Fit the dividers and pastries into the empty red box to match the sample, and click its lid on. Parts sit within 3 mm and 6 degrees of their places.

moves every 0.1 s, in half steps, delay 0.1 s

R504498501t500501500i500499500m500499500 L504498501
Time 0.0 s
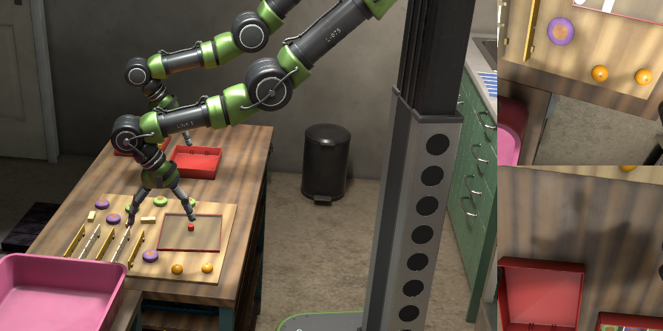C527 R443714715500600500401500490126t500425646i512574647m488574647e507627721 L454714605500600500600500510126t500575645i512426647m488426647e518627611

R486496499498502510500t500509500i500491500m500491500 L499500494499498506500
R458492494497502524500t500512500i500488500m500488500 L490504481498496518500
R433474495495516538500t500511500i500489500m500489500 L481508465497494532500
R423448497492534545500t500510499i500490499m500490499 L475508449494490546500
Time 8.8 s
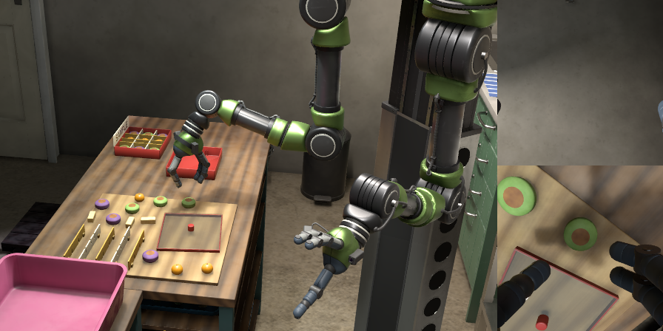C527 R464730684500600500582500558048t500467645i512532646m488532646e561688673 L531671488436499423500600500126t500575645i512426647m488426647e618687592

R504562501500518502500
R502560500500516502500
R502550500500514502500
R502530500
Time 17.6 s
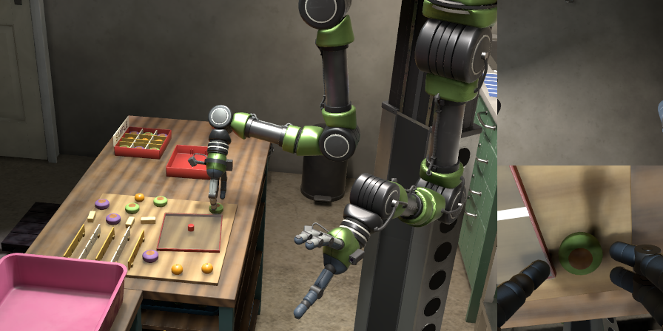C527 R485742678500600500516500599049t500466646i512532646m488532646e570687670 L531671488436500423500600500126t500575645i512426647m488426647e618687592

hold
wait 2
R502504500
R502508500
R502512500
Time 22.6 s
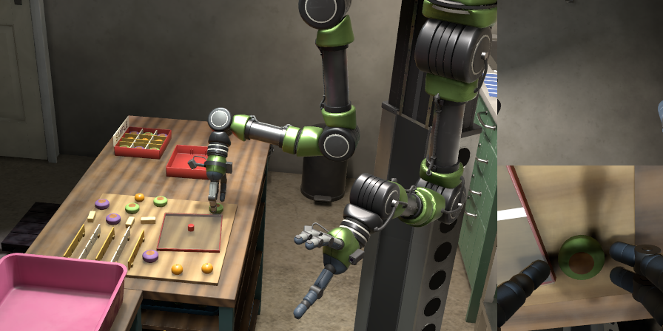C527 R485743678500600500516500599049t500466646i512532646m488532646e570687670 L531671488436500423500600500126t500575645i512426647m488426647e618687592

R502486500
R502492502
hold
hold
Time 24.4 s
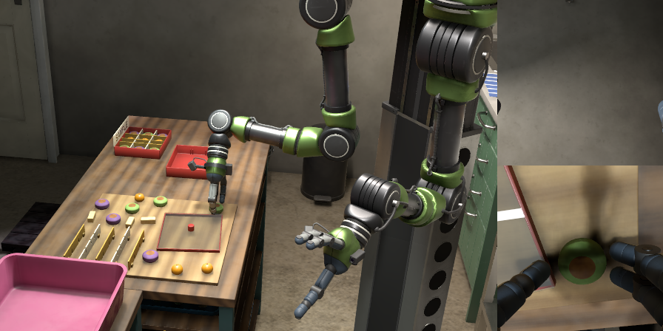C527 R484745678500600499516501599049t500466646i512532646m488532646e569687670 L531671488436500423499600500126t500575645i512426647m488426647e618687592

hold
hold
hold
R502494500
R502488500
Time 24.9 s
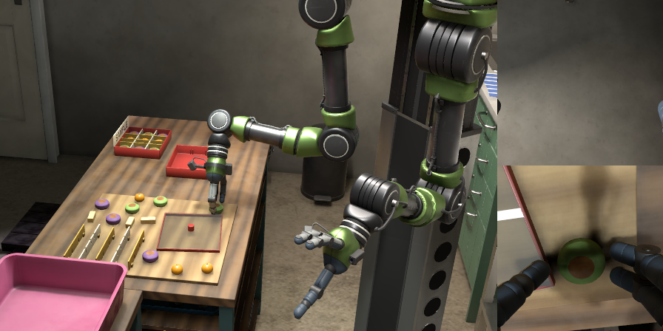C527 R484745678500600500516500599049t500466646i512532646m488532646e569687670 L531671488436500423500600500126t500575645i512426647m488426647e618687592

R502482500
R500480500
R500482500
R500488500
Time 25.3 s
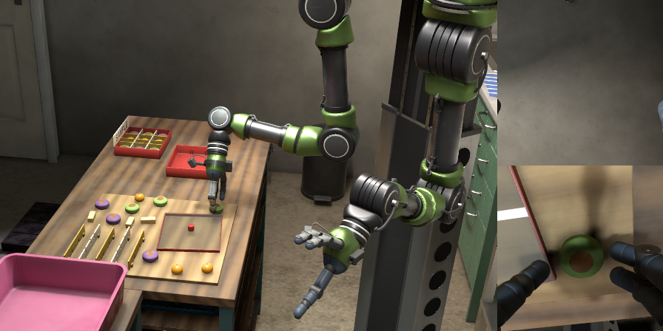C527 R484743678500600500516500599049t500466646i512532646m488532646e570687670 L531671488436500423500600500126t500575645i512426647m488426647e618687592

R502492500
hold
hold
hold
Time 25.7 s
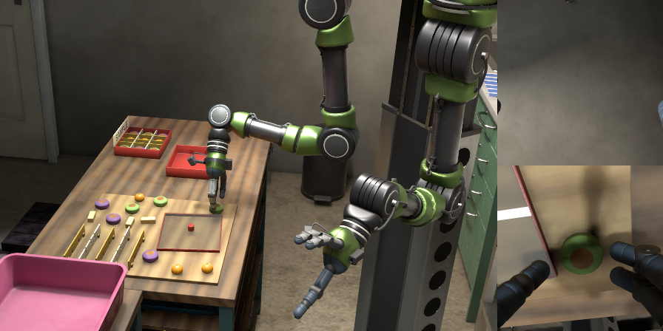C527 R484741678500600500516500599049t500466646i512532646m488532646e569687670 L531671488436500423500600500126t500575645i512426647m488426647e618687592

R502500502
R502504502
R502510502
R502512500
R502514500
R502514500
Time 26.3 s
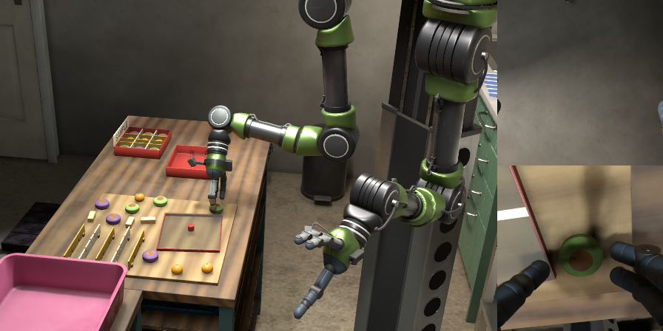C527 R484742678500600500516500599049t500466646i512532646m488532646e569687670 L531671488436500423500600500126t500575645i512426647m488426647e618687592

R502514500
R502514500
R502514500
R502514500
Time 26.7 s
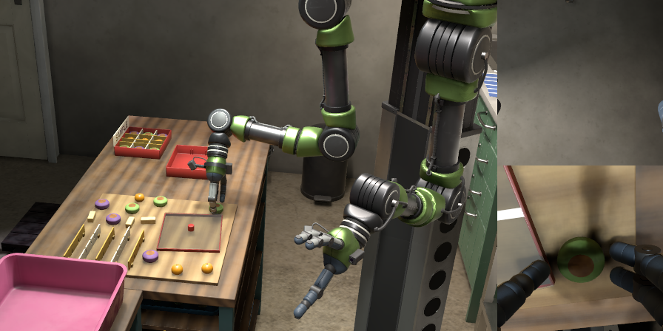C527 R484745678500600500516500599049t500466646i512532646m488532646e569687670 L531671488436500423500600500126t500575645i512426647m488426647e618687592

R502498500
R502498502
hold
hold
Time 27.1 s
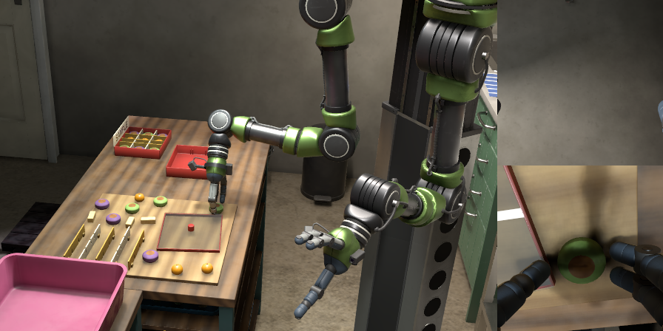C527 R484745678500600499516501599049t500466646i512532646m488532646e569687670 L531671488436500423500600500126t500575645i512426647m488426647e618687592

hold
hold
R502494500
R502488500
R502482500498500500500
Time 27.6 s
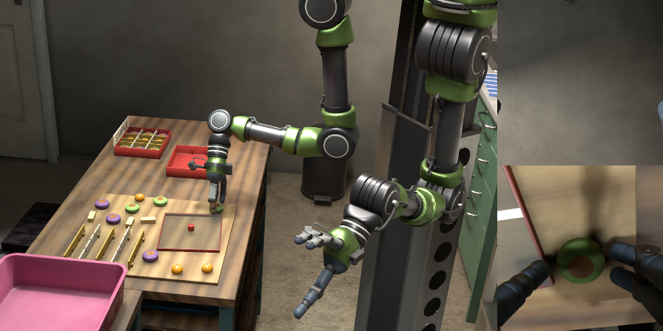C527 R484745678500600500516500599049t500466646i512532646m488532646e569687670 L531671488436500423500600500126t500575645i512426647m488426647e618687592

R502480500
R500482502
R502488502500500500500
hold
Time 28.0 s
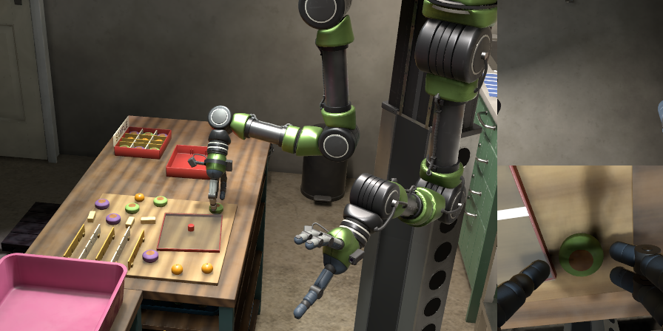C527 R485742678500600499516501599049t500466646i512532646m488532646e569687670 L531671488436500423500600500126t500575645i512426647m488426647e618687592

R502496500
hold
hold
hold
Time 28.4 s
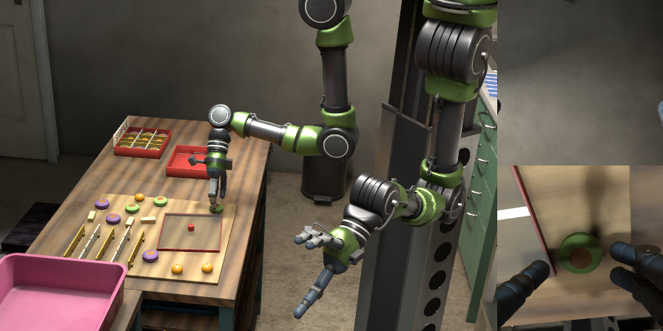C527 R485741678500600499516501599049t500466646i512532646m488532646e569687670 L531671488436500423500600500126t500575645i512426647m488426647e618687592

R500500500
R500504500
R500508500
R502512500
R502514500
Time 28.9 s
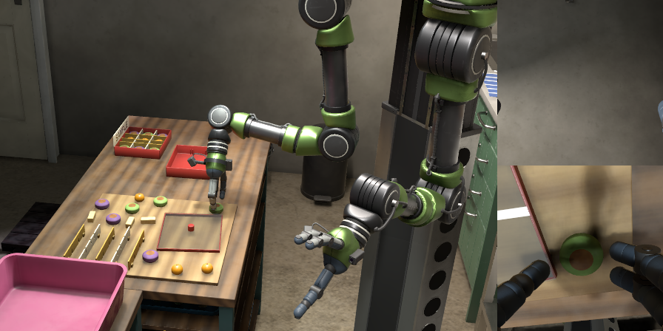C527 R484742678500600499516501599049t500466646i512532646m488532646e569687670 L531671488436500423500600500126t500575645i512426647m488426647e618687592

R502514500
R502514500
R502514500
R502514500
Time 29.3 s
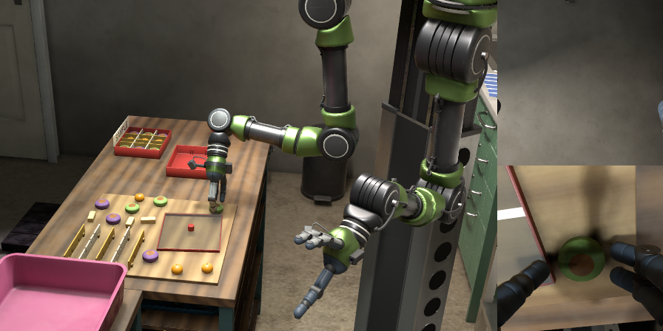C527 R484745678500600499516501599049t500466646i512532646m488532646e569687670 L531671488436500423500600500126t500575645i512426647m488426647e618687592

R502514500
R502498500
R502498502
hold
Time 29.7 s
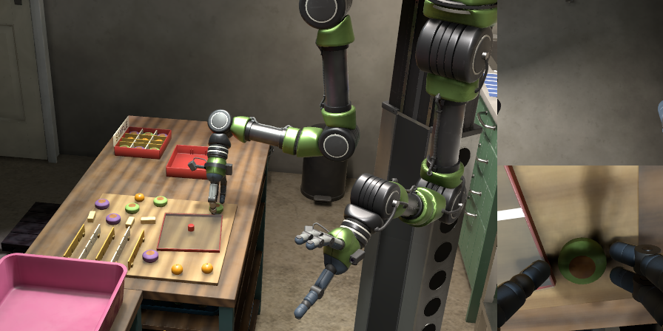C527 R485745678500600499516501599049t500466646i512532646m488532646e569687670 L531671488436500423499600500126t500575645i512426647m488426647e618687592

hold
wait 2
R502494500
R502488500
R502482500
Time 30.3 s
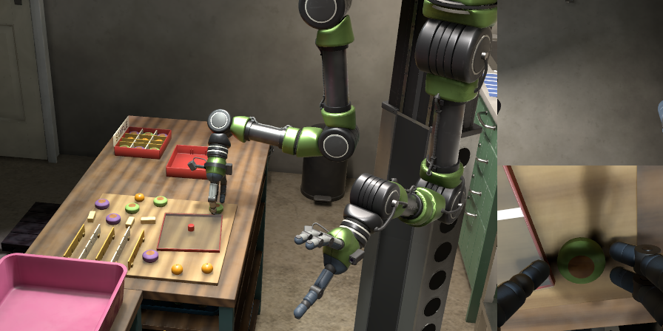C527 R484745678500600499516501599049t500466646i512532646m488532646e569687670 L531671488436500423500600500126t500575645i512426647m488426647e618687592

R500480500
R500482500
R502486500
hold
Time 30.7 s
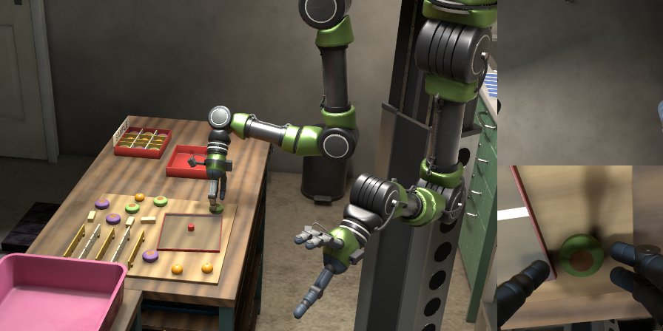C527 R484742678500600499516501599049t500466646i512532646m488532646e569687670 L531671488436500423500600500126t500575645i512426647m488426647e618687592

hold
hold
R500500502
R500504502
R500508502
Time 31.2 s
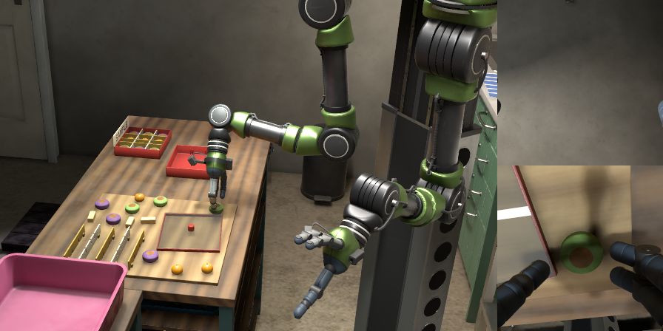C527 R485741678500600499516501599049t500466646i512532646m488532646e569687670 L531671488436500423500600500126t500575645i512426647m488426647e618687592

R502512500
R502514500
R502514500
R502514500
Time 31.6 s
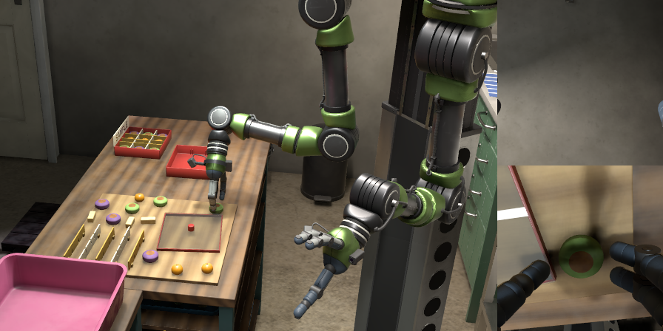C527 R484743678500600499516501599049t500466646i512532646m488532646e569687670 L531671488436500423500600500126t500575645i512426647m488426647e618687592

R502514500
R502514500
R502514500
R502498500
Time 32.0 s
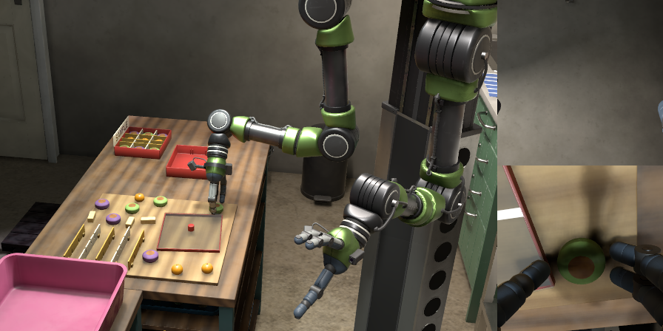C527 R484745678500600499516501599049t500466646i512532646m488532646e569687670 L531671488436500423500600500126t500575645i512426647m488426647e618687592

hold
hold
hold
hold
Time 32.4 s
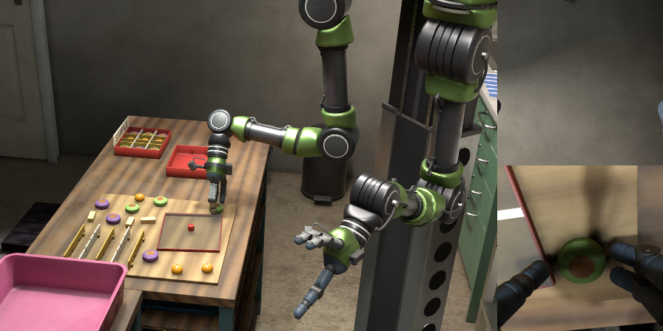C527 R484745678500600499516501599049t500466646i512532646m488532646e569687670 L531671488436500423500600500126t500575645i512426647m488426647e618687592

hold
R502500500
R500504502
R500506502
R502500500
hold
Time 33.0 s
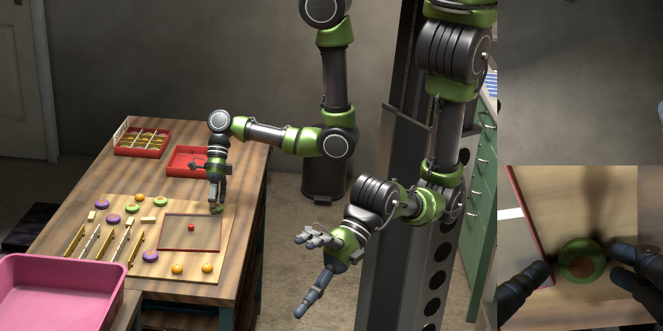C527 R484745678500600499516501599049t500466646i512532646m488532646e569687670 L531671488436499423499600500126t500575645i512426647m488426647e618687592

hold
hold
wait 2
R500494502
R500486500498500500500
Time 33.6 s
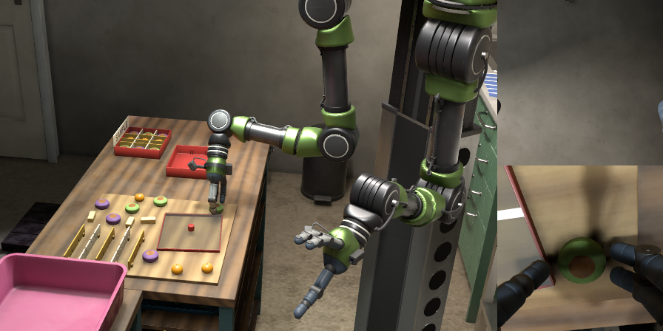C527 R484745678500600499516501599049t500466646i512532646m488532646e569687670 L531671488436500423500600500126t500575645i512426647m488426647e618687592

R500482500
R502480500
R502482500
R502486500
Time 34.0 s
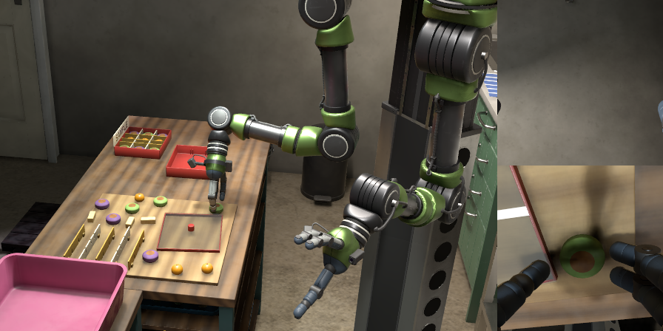C527 R484743678500600498516501599049t500466646i512532646m488532646e569687670 L531671488436500423500600500126t500575645i512426647m488426647e618687592

hold
hold
hold
R491486494500528500500
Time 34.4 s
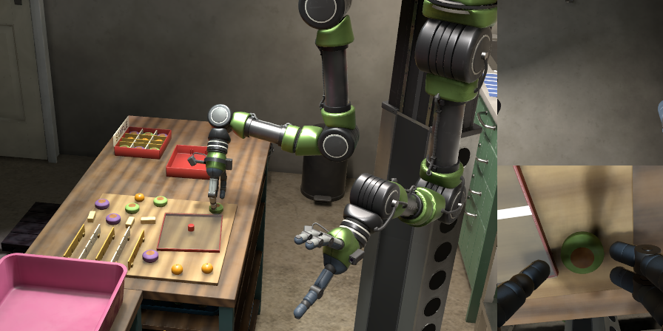C527 R484741678500600498516501599049t500466646i512532646m488532646e569687670 L531671488436500423500600500126t500575645i512426647m488426647e618687592

R481476485500556500500
R467476476500580500500
R460486470502590500500
R463498467502592502500
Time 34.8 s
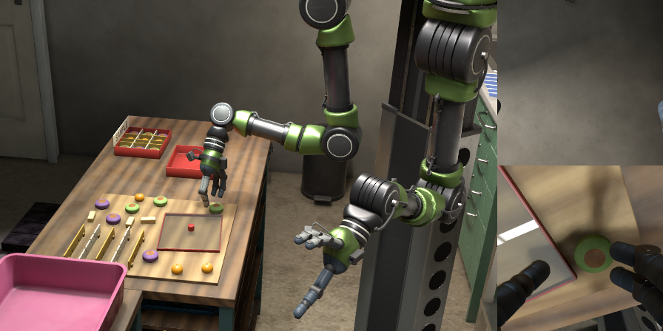C527 R482739676501600499541501591049t500466646i512532646m488532646e571687670 L531671488436500423500600500126t500575645i512426647m488426647e618687592

R471506467502584502500
R483506476501556504500
R492504488499528504500
R499502496500510502500
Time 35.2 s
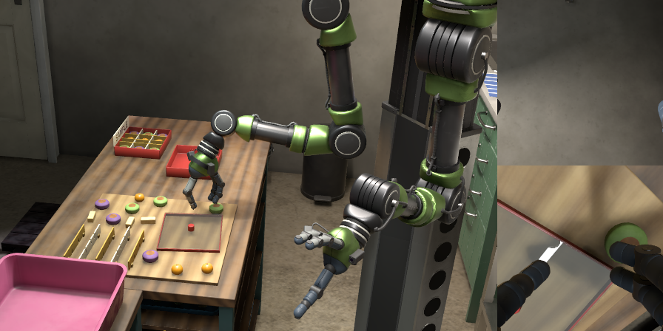C527 R476739670500600500580500560049t500466646i512532646m488532646e575686673 L531671488436500423500600500126t500575645i512426647m488426647e618687592

R502500500
hold
hold
B500502495
B501509481
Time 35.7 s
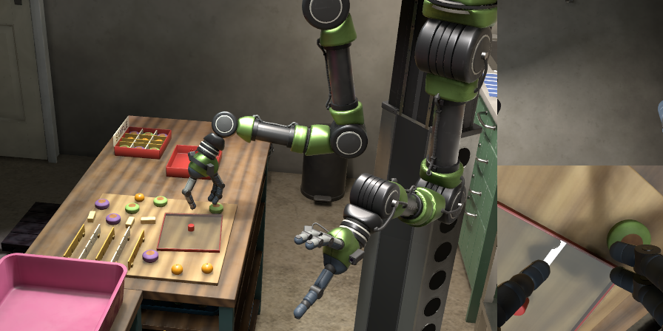C527 R475739670500600500581501558049t500466646i512532646m488532646e576686673 L531671488436500423500600500126t500575645i512426647m488426647e618687592

B501516464
B502519456
B502517461
B501511477
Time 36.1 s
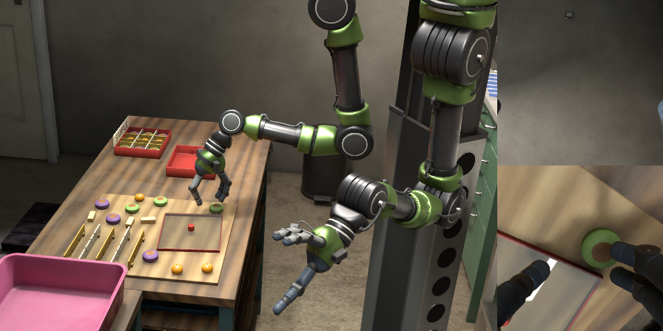C527 R481739676500600499586501551049t500466646i512532646m488532646e582686670 L520671490429499429500600500126t500575645i512426647m488426647e616687585

hold
hold
hold
hold
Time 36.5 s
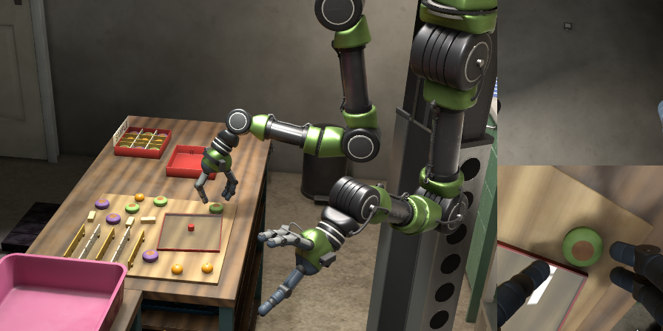C527 R484739678499600500588501547049t500466646i512532646m488532646e584686668 L516672490426500432499600500126t500575645i512426647m488426647e615687582

hold
hold
hold
hold
